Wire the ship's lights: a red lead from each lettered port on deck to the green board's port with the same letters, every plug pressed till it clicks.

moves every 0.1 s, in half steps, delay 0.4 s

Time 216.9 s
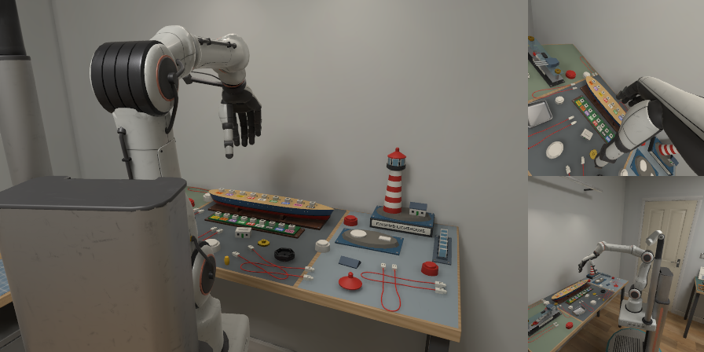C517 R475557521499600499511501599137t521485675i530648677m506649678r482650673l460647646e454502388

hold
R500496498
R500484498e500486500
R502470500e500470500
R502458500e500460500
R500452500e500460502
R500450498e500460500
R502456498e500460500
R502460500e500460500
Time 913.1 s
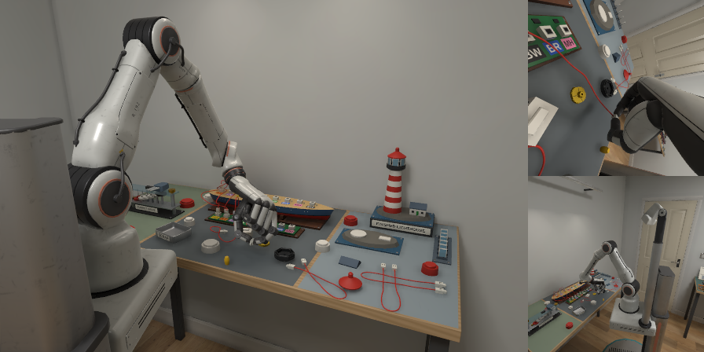C517 R485622486480584449593499463000t525554654i526579656m509563589r486561580l468559572e437486468

R500512498t500502500i500498499m500500502r500500501l501499501
R500508498m500500503r500499503l501499502
Rt500502499m500499504l501499503
Rr500499503
hold
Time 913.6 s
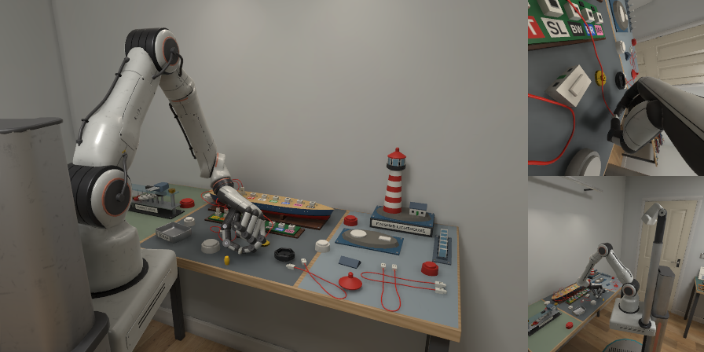C517 R478629488482580442595499470000t525554654i526579656m509563589r486561580l468559572e435490475

hold
R500504498
R500506498
R500506498m500500502l501499501
R500504500
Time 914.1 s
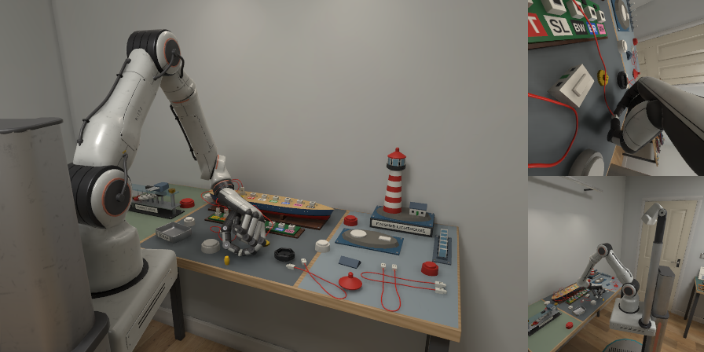C517 R478630488482580443595500470000t525553655i526580657m509562593r486559584l469558575e436491475

hold
R500502498t500503499i501497499
Ri501496498m500501498r499500499l500501499
Rt500504498m500501497r499501497l500501498
Rt500503499r500501498
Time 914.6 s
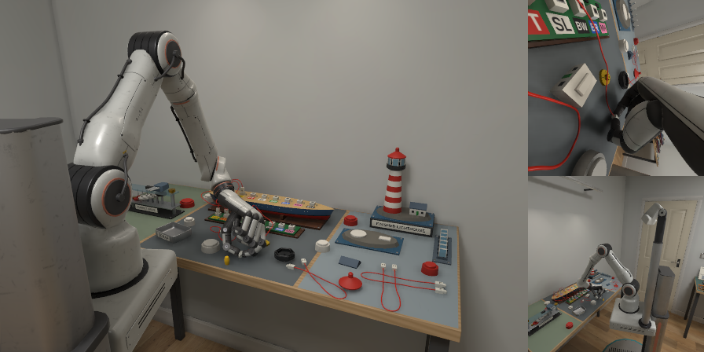C517 R478632488482580443595500470000t525553655i526580656m509562595r486559584l470557576e436492476

Rt500501500i500499500m500499501r501500500l501500500
Rt500499500i500501500m500499502r501499502l500499502
Rt500498500i500502500m500499502
Rt500498500i500502500m500500501
Rt500497500i499503500l501500500
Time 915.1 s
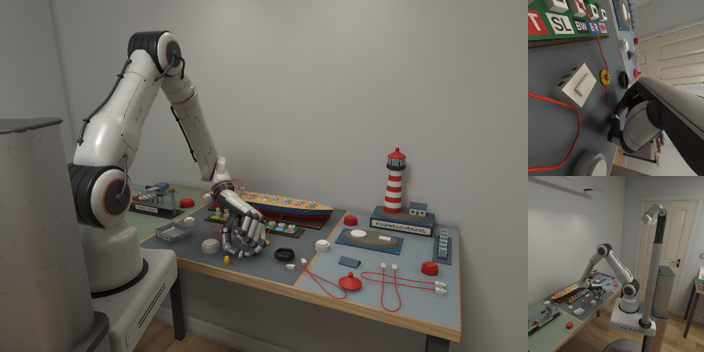C517 R478632488482580443595500470000t524553654i526579656m509563592r486560582l469558575e436491476

Rt500494500i499506501m500500502r499500502l501500501
Rt501494500i499507501m500498505r499499503l501498503
Rt501495501i499507502m500498505r499501505l501499506
Rt501497501m500499505r500501504l501499505
Rr500500503l500501504
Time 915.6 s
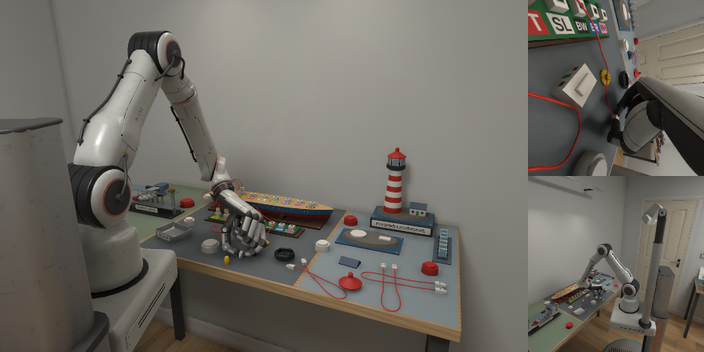C517 R478632488482580443595500470000t524551654i526581655m509562595r487559584l469557576e436491476

Rm499500503r500499502l500500503
Rm499501503r500499502
Rt500500501i500500501m500502503r500498503
Rt500503500i500498500r500499502l501500500
Rt500505498i500496498m500501497r500500498l501501497
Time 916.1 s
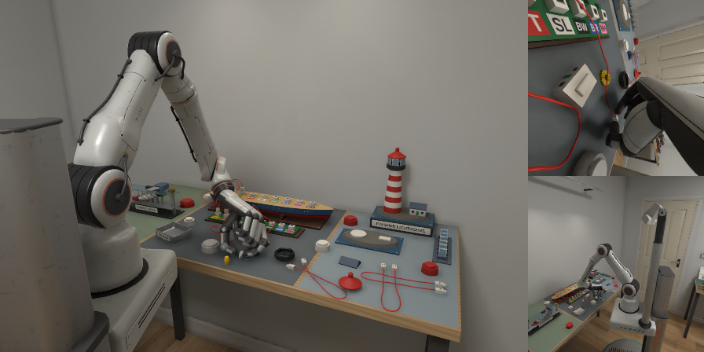C517 R478632488482580443595500470008t524545654i525588656m509560601r486559590l470556583e436491476

Rt501506498i501494498m500500495r500500496l501501496
Rt501505498i501495498m500500495r500500496
Rt500497502i500502502m500500503r500500503l500499502
Ri499505502m500500503r500500503l500500503
Ri499505503m500500503r500500503l500500503
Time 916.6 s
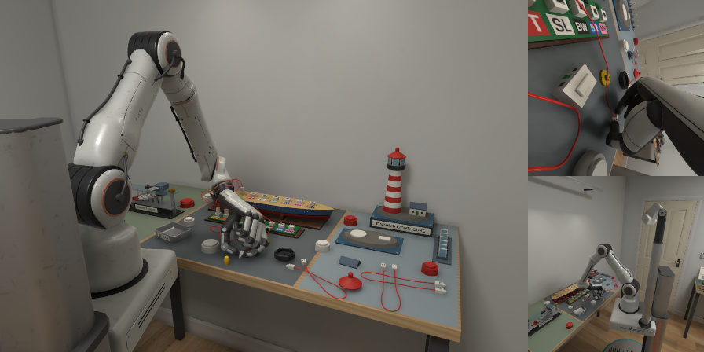C517 R478632488482580443595500470006t524548654i525587656m509562604r486557593l470556584e436492476

R500498498t500497501i499504502m500500503r500500502l500500501
R500496498t500497501
R500496498i499502501
R500494498t500500499
R500482498t500501499i500498499
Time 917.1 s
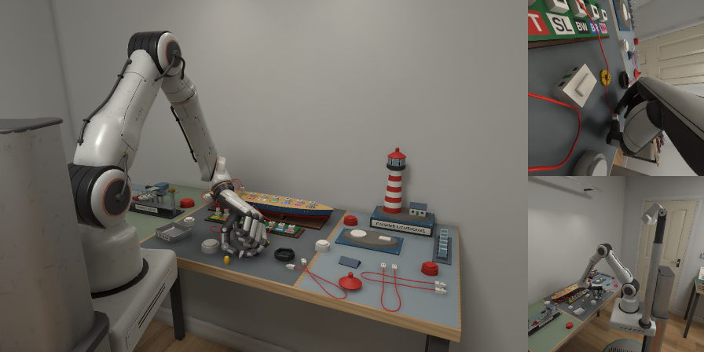C517 R478632488482580443595500470005t524548654i525586656m509562603r486557593l470556584e436491476

R498470498t500501500
R498454498
R502448496
R502466496
hold
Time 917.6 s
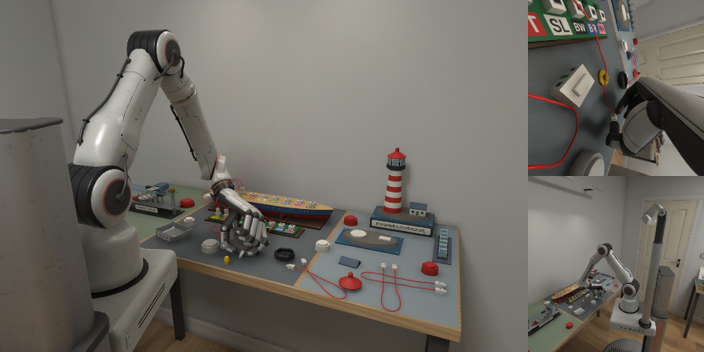C517 R478630488482580443595500470008t524546654i525589658m509562606r486557594l469556584e436490475

hold
hold
hold
hold
hold
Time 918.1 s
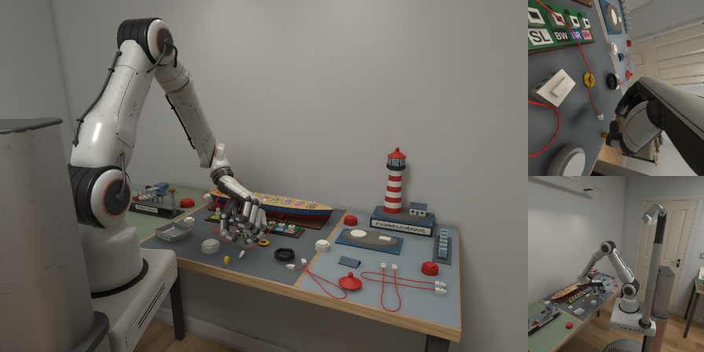C517 R478621487482580443595500470007t524546655i525588657m509561605r486557594l469556584e434485469

hold
hold
hold
hold
hold
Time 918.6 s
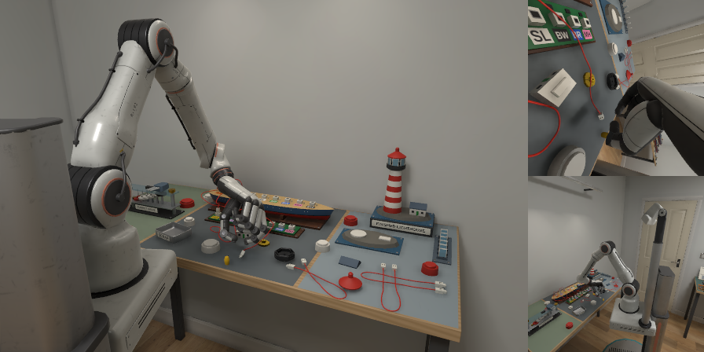C517 R478621488482580443595500470007t524546655i525588657m509561605r486557594l469556584e434486469

hold
hold
hold
R507482510504500498500t500499500i500501500
R516468521507496491500
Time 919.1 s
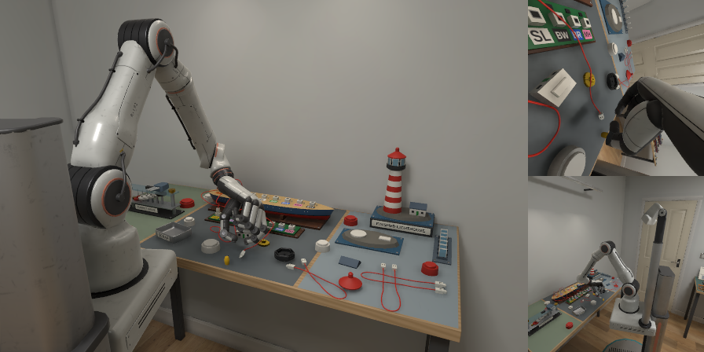C517 R478621488482580443595500470007t524546655i525588657m509561605r486557594l469556584e434486469

R527466534505484482500t500499500
R535474543500470474500t500499500
R540482553497458466500
R543488557495450460500
R540494555495448458500
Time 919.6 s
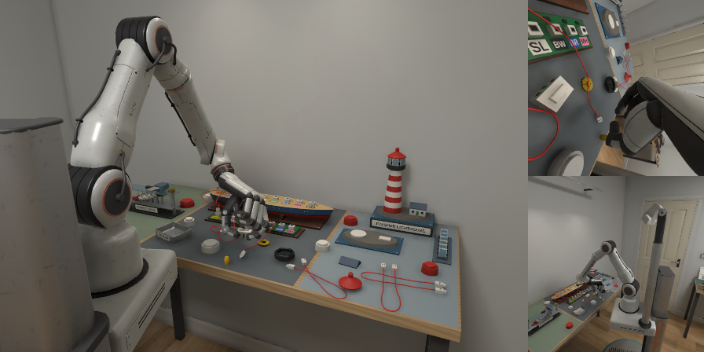C517 R480618490485582445596498471008t524546655i525588657m509562606r486557594l469556584e433484468

R540498553495446460500
R544498553497442464500
R546498553502440468500
R546500549508440473500
R543502543511444481500
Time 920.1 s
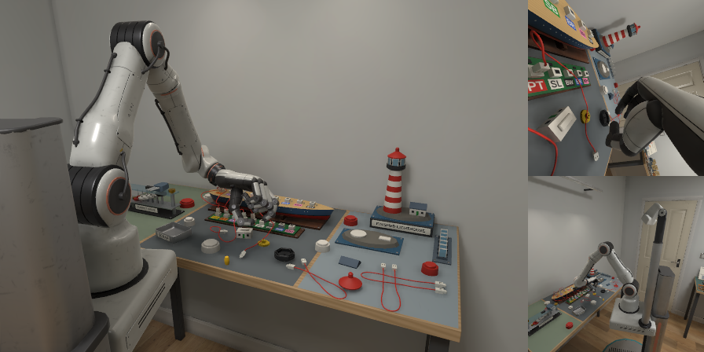C517 R494613504532577445594468509009t524545655i525589657m509562606r486557594l469556584e428487473

R541502539515446487500
R539500535517448493500
R536500527520450500500
R534500521522450504500
R531502516525452508500
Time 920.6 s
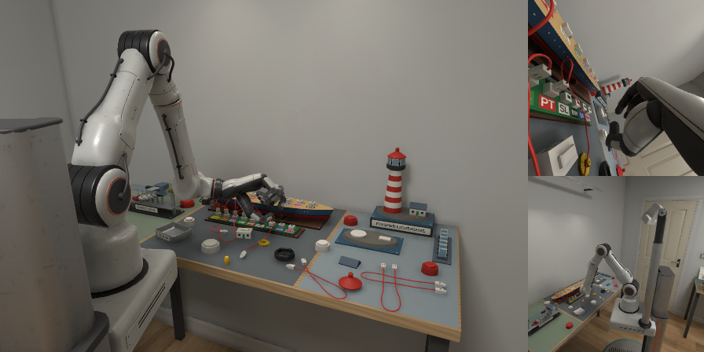C517 R509612520573563475565445552009t524545655i525589657m509562606r486557594l469556584e431491477

R525504510523454514500
R518502505521456516500
R514502499521456518500
R510504493520456521500
R505506486518456521500
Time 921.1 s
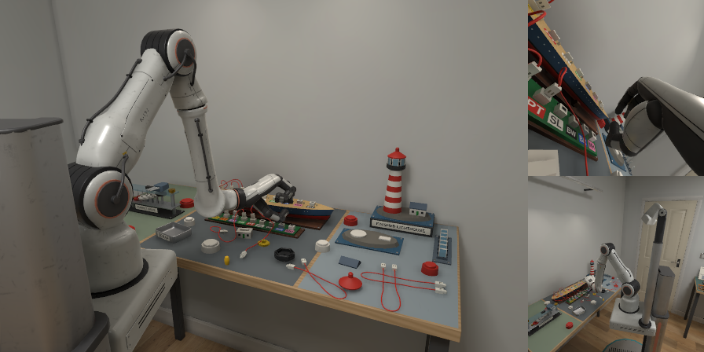C517 R519612531575563521538434565009t524545655i525589657m509562606r486557594l469556584e447491470

R498504480514452519500
R494506476509450517500
R490506473505448516500
R483508467499446514500
R479506464493444511500
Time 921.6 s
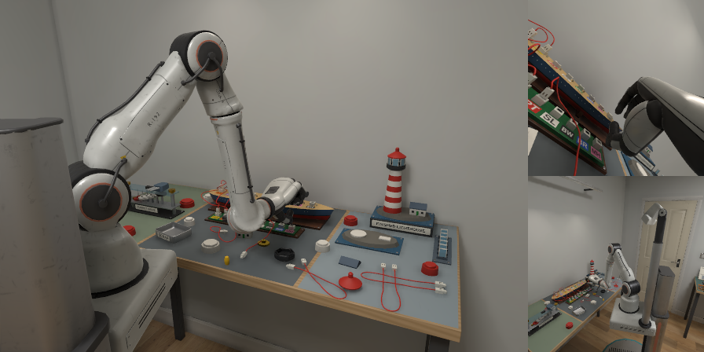C517 R521613534548566558523427564009t524545655i525589657m509562606r486557594l469556584e466494457

R473506462486440505500
R469506460480438502500
R467504460474440498500
R465504461469442492500
R463504463465444491500
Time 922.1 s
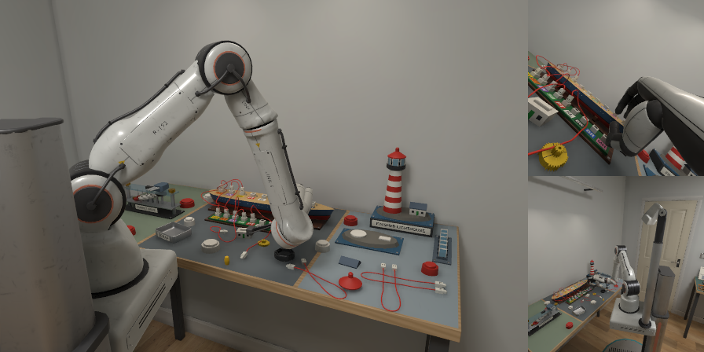C517 R515615528506568573499427568009t524545655i525589657m509562606r486557594l469556584e479500444

R461504463461446489500
R461504463459448487500
R459504463459448485500
R455506463459450483500
R453508462457452483500
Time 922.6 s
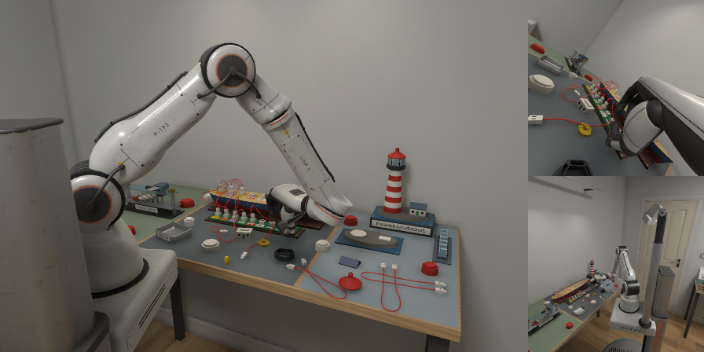C517 R504617517473584548457445571009t524545655i525589657m509562606r486557594l469556584e479501443

R451508460455452483500
R453510460459454485500
R453512462463460487500
R459514465469470490500
R468516470480482498500
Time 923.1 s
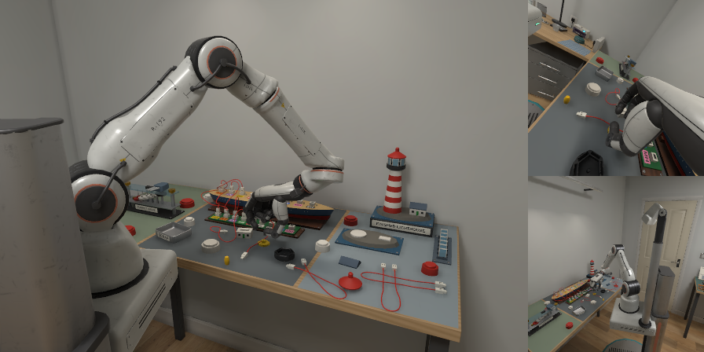C517 R492621504474597499420479556009t524545655i525589657m509562606r486557594l469556584e472497452

R476514478488492503500
R489508487
hold
R498498498500500500500
hold
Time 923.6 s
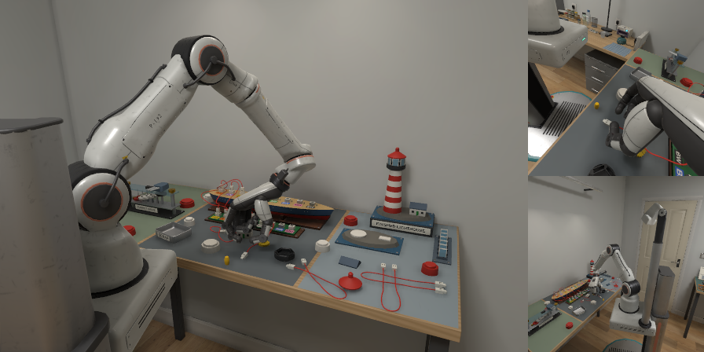C517 R481624492489592464405500530009t524545655i525589657m509562606r486557594l469556584e464496461

R502496502498504500500i500499500
R509488507490516503500t500503499i500497499m500500499r500500499l501500499
R513490511486524505500t500501500i500498500m499500500l501500500
R513512509486522505500t500501500i500499500
R508526505488516505500t500502499i500497499m500500498r500500498l500500499
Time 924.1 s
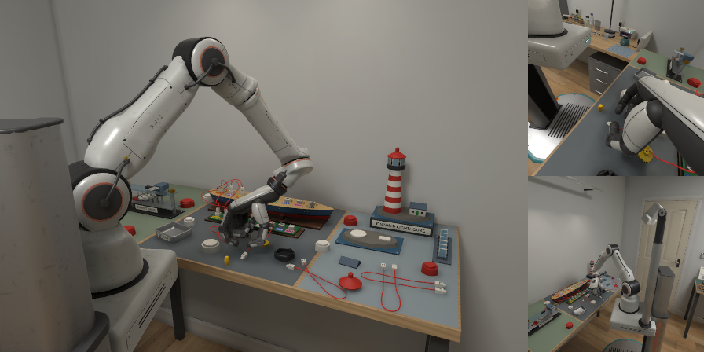C517 R480625491488591461404500529009t524545655i525589657m509562606r486557594l469556584e464496462

R502516502t500502500i500498500m500501500r500500501l500500501
Rt500501500i500498499r499500500l500499500
Ri500499500r500500501l500500501
R498498500500500500500i500498499m500500501
Rt500502499i500496499m500500498r500500498l501500498
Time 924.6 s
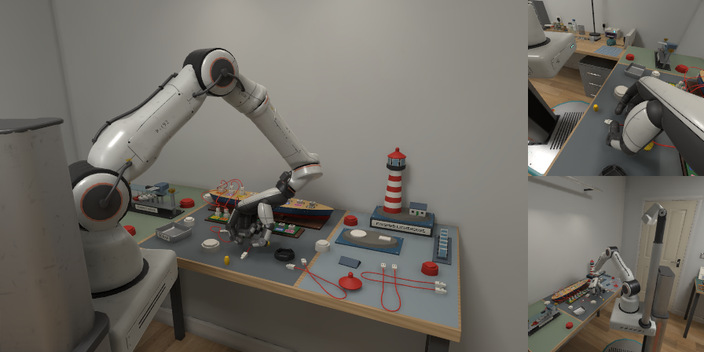C517 R482626493478586454410500545006t524547654i525586657m509561605r486557593l470556584e470503464

Rt500501500i500500501m500500501r499500500l501500500
R498498496504500500500i500501501r500500501
R498500494508502495500l500500501
R497500490513506493500
R497500486519508490500
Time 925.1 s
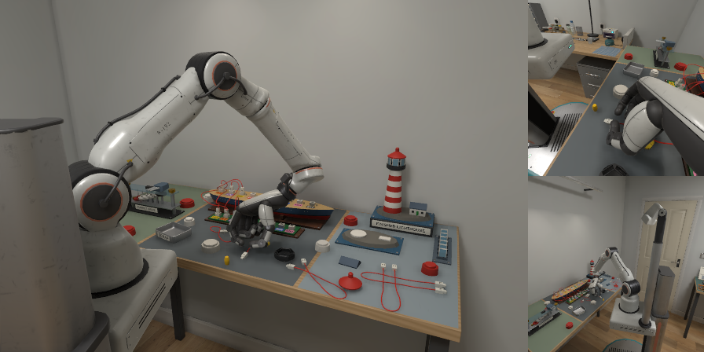C517 R482627493477586454411500545004t524548654i525584656m509562604r486557593l470556584e470504464

R497502484523508488500
R495504486521508488500
R495508488517506491500
R497516492
R498518494
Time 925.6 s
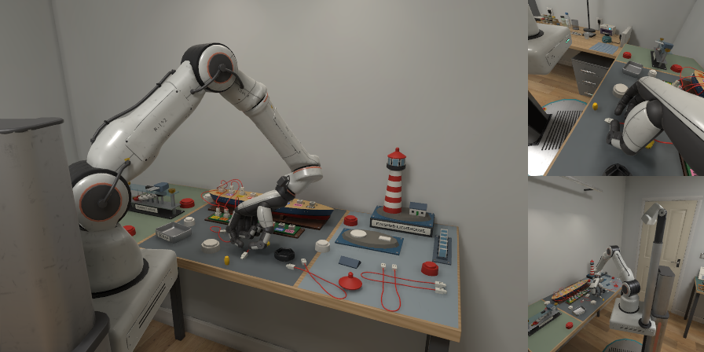C517 R482628492479591463413500549003t525549654i525585657m509562605r486557594l470556585e468498460

R498516496
R496508498502500500500
R498502498
hold
hold
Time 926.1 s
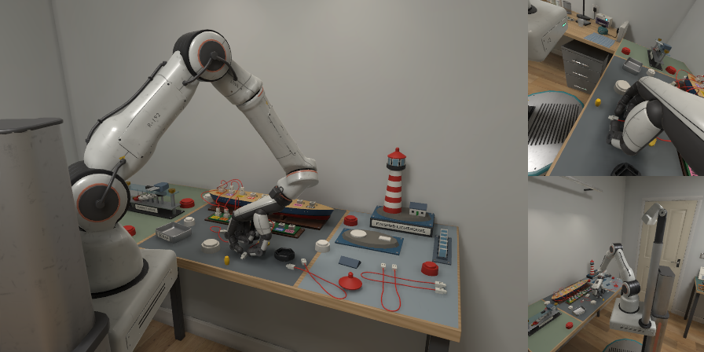C517 R482632490484596475415500552003t525549654i525585657m509562605r486557594l470556585e467494455

hold
R498502500
hold
R498502498
Rt500499501
hold
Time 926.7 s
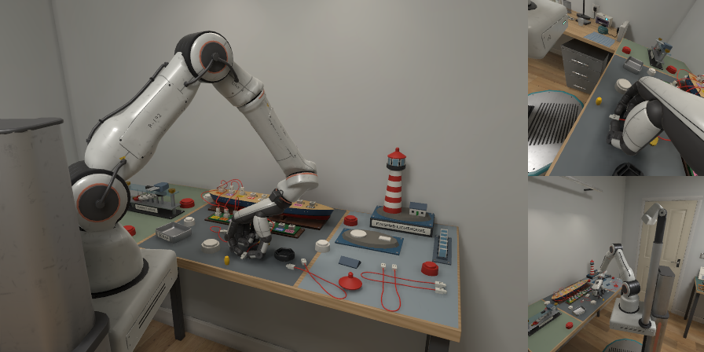C517 R482633490484596476415499552003t525549654i525585657m509562605r486557594l470556585e467494455

hold
Rt500504500i500495500
hold
Rt500504500i501495500
Rt500499500i500499500
Rt500502499i500497498m500500498r500500498l500500498
Rt500504498i500496497m500499495r500500496l501500496
Ri501495498r500500496l501501496
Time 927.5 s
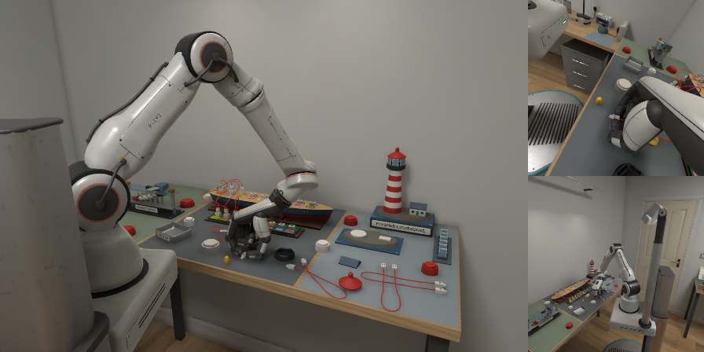C517 R482633490484596476415499552000t525552654i526582657m509562605r486557594l470556585e467494455

Rt501505498i501495498m500500495r500500496l501501496
Rm500500495r500500496l501501496
Rm500500496r500500496
Rt500504499m500500496r500501496l500501497
R498496500t500505499m500500496r500501496l500501497
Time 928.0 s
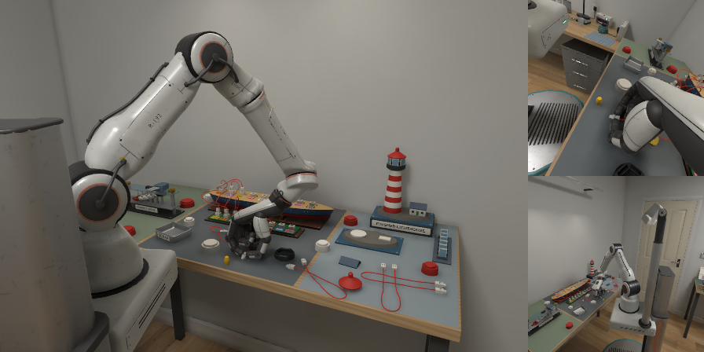C517 R482633490484596476415499552000t525552654i526581656m509561601r486557590l470556581e467494455

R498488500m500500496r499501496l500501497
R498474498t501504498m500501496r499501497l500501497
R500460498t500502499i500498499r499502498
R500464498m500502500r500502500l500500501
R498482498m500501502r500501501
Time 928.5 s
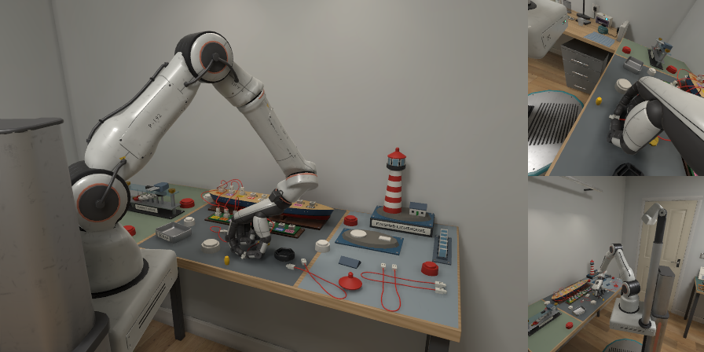C517 R481633490484596476415499552000t524552654i526581656m509561593r486558583l470558575e467494455

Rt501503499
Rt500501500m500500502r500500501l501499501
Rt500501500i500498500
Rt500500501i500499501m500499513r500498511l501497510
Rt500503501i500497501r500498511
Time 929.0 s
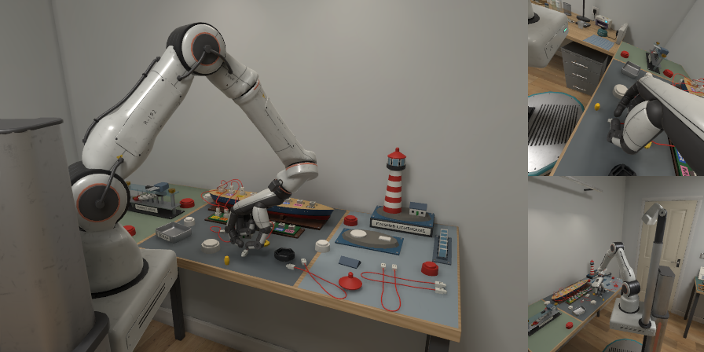C517 R482626490485596476415499552000t524553653i526579656m509563592r486559582l469558574e464490453

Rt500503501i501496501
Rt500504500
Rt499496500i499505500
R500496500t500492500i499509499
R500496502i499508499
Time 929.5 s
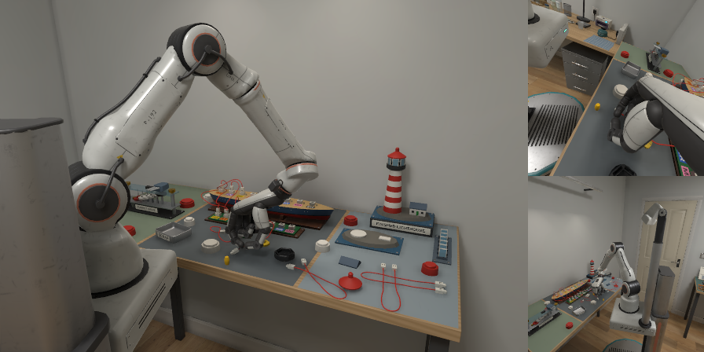C517 R481626490484596476415499552000t525556654i526577657m509562604r486557593l470555584e464491453

R500496502t500496500i499504500
hold
hold
hold
hold
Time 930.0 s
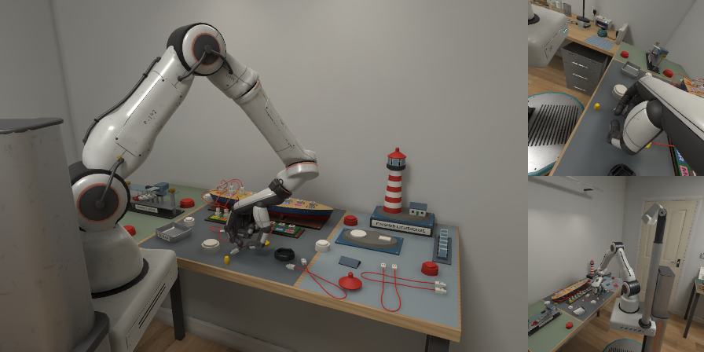C517 R482626490484596476415499552003t525549655i526584656m509562605r486557594l470555585e464491453

R494500504498506500500
R491502513496512502500
R487502519494518504500
R488502521492524507500
R487502519492526507500
R487502519492524507500
R487502515494518504500
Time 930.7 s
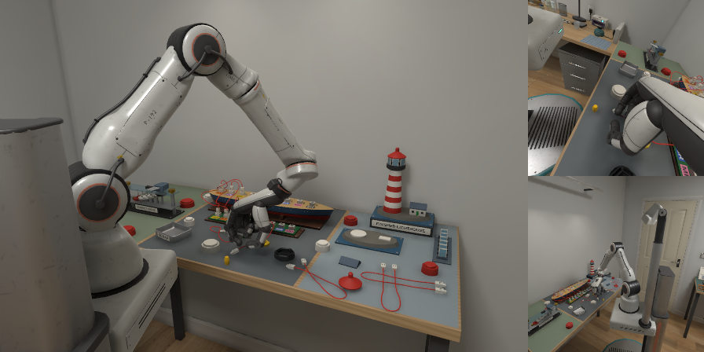C517 R481626492482595475417500556003t524549654i525585657m509562605r486557594l470555585e464491453

R491502513496512502500
R494500506498506502500
hold
hold
hold
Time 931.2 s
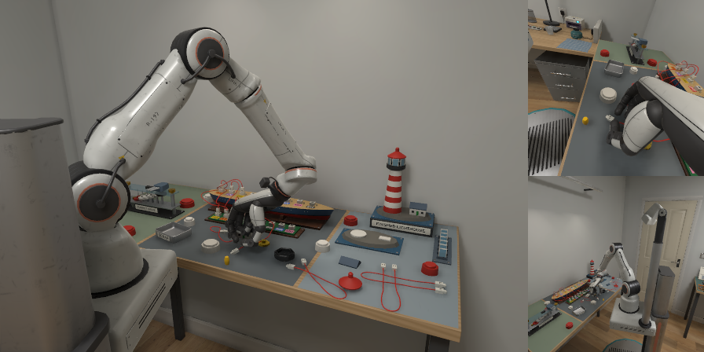C517 R477627497471592472431500572003t524549654i525585657m509562605r486557594l470555585e465493454

R496500494502510498500
R495504492502520498500
R493506488502528498500
R493508487502530498500
R491516489502520500500
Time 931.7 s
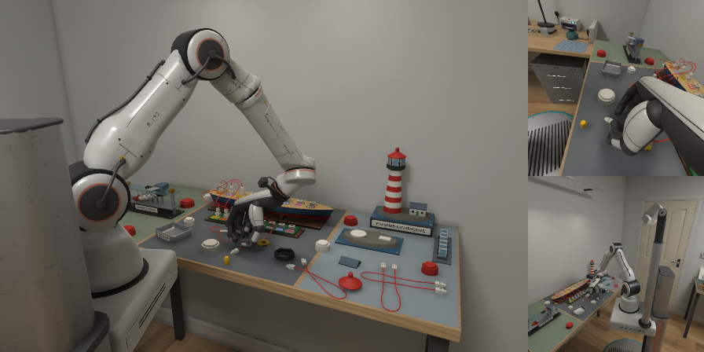C517 R476627498470591473434500575003t524549654i525585657m509562605r486557594l470555585e465493455

R492522495502508500500
R494520496
R496512496
R498504498
hold
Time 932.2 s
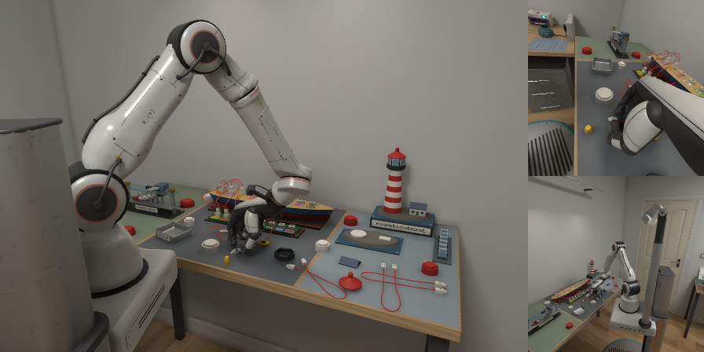C517 R475630496465592481451500587003t524549654i525585657m509562605r486557594l470555585e465490450

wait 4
R498500500
hold
hold
hold
R500500500
R500502500
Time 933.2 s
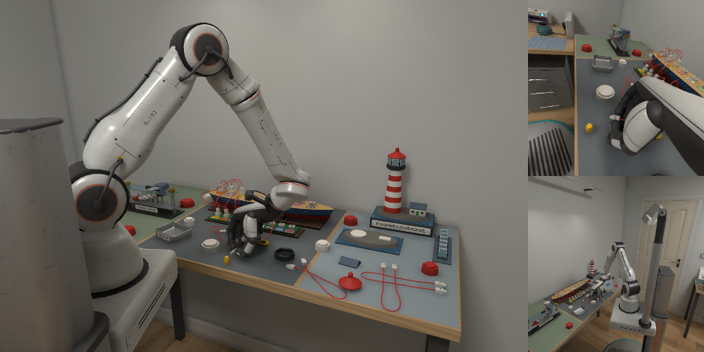C517 R474633496466592481451500587003t524549654i525585657m509562605r486557594l470555585e466491450

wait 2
Rt500506500i501495500
hold
R498502498i501495500
Rt500500499i500499499
Rt500502498i500497498m500500497r500500497l500501497
Rt500505498i500495497m500499495r500500496l501501496
Rr500500496
Ri501495498m500500495r500500496l501501496
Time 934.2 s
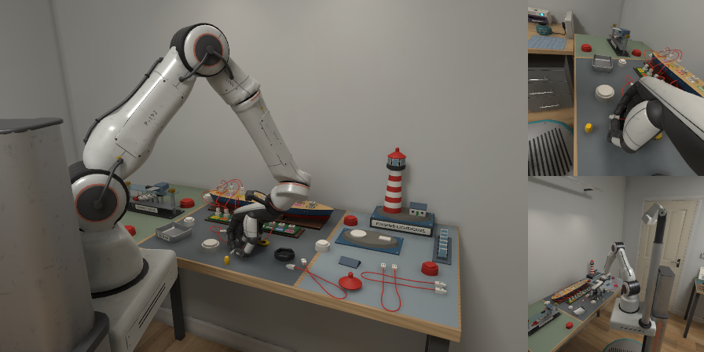C517 R474633496466592481451500587000t525552655i526582657m509562605r486557594l470555585e466491450

Rm500500495r500500496
Rm500500496r500501496l501501497
Rm500500496r500501496l500501497
R498496500m500500496r500501496l500501497
R498488500m500500496r499501496l500501497
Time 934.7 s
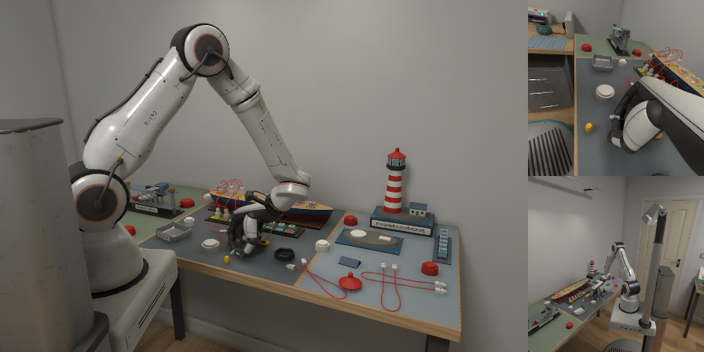C517 R474633496466592481451500587000t525553654i526581656m509561600r486557589l470556580e466491450

R498474498t501504498i501496498m500501496r499501497l500501497
R498460498t500502499i500498499r499502498
R498464498m500501501r500501500l500500501
R498482498m500500503r500500502l501499502
Rm500500503l501499502
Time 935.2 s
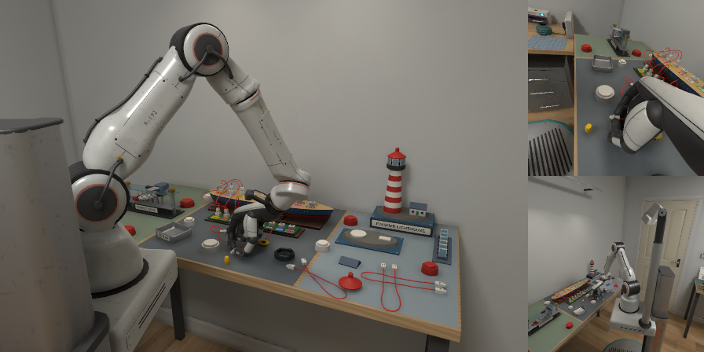C517 R474632496466592481451500587000t524553654i526581656m510562592r486559582l470558575e465491450

Rm500500502r500500502l501499502
Rm500500502
R498488502502498498500t501504499i501495498r500500501
R498468506504498494500t502509497i502491496
R499450516511496489500t502511495i502489494m500501498r500501498l500501498
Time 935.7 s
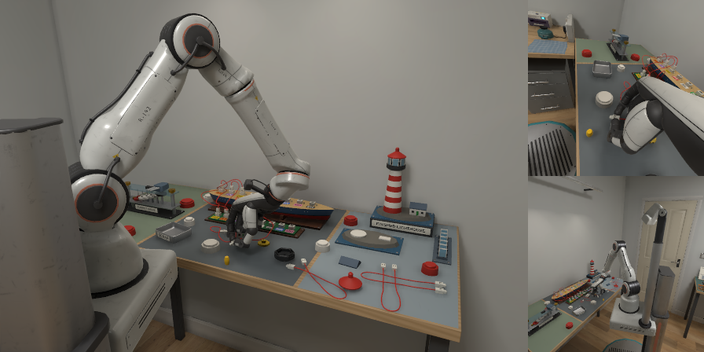C517 R474626496466592481451500587000t524552654i526582656m510563593r486559583l469558575e462487448

R500436532519492484500m500501497r500501497
R502428552529490480500t501512495i502488494m500501496r500501497l500501497
R503424570538486477500r499501497l500501498
R504432580544482475500t502513494i503487494m500500498
R507442588548482474500t502516492i503484492
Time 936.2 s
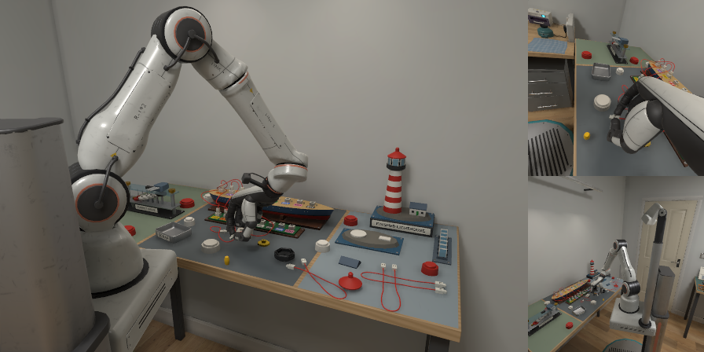C517 R474620498471594485450498586000t525553654i526581656m510563594r486559584l469558576e457483446

R507450596550482474500t503518491i503482490
R510460600548482474500t504521489i504480488
R510470604548484472500t504523487i505478486
R512482603546486472500t504524486i505477485
R510492606544486473500
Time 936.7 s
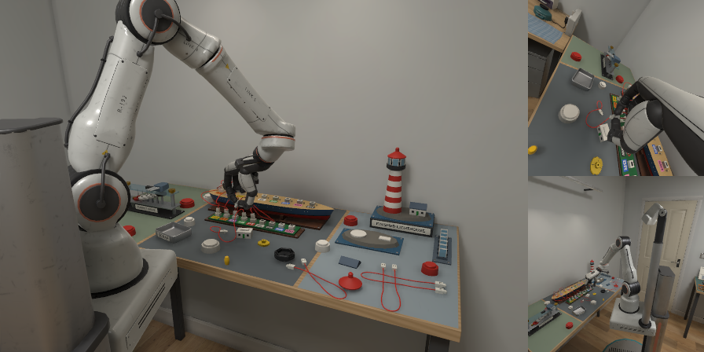C517 R477601519494598517436483575000t524554654i526581656m510564589r485561580l468559572e444475441

R510502608542488471500
R512516609540490469500
R512532607536492471500
R511546593526494478500
R508554572517496485500
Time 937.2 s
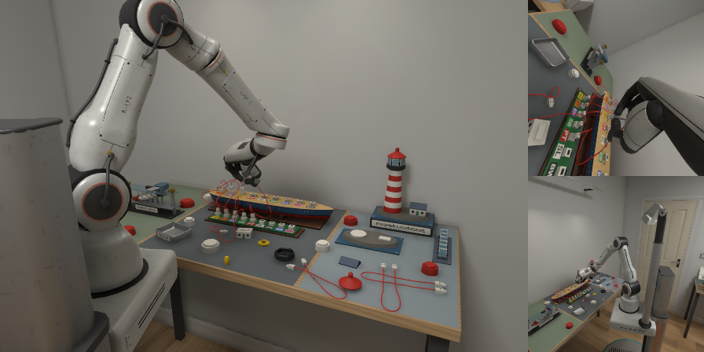C517 R482593550513582556420476554000t524554654i526581656m510564589r485561580l468559572e445478447

R506552548509498491500
R502548524
R503532508
R500514500
Rt503523487i504478486m500501499r500501499
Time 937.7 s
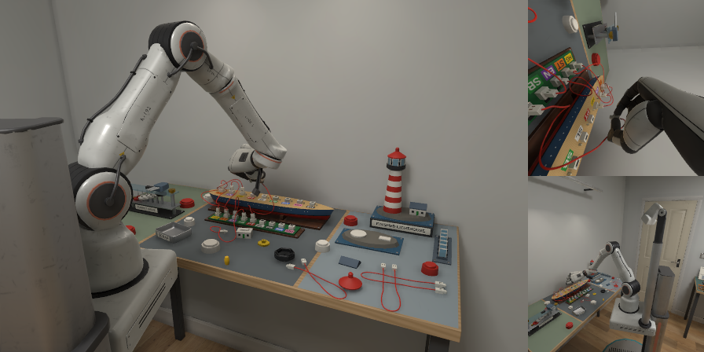C517 R486601578525561576411483542000t524554654i526581656m510564589r485561580l468559572e453490463

Rt503519490i504481489m500501498r500502498l500501499
Rt502515493i502485492m500501497r500501497l500501498
Rt502511495i502489494r500501498
R500500498m499500500l501500500
R500506498m500500502r500500501l501499501
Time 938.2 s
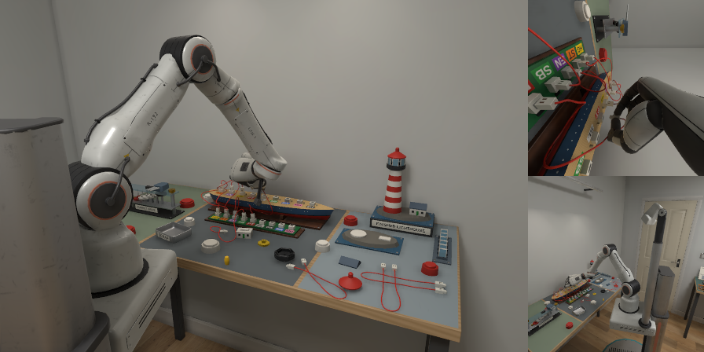C517 R486609581525559577411484542000t524554654i527581656m510564589r485561580l468559572e456495468

R502512498498502498500
R502512496498504498500
R502512496
R500508498500502498500
R500506500
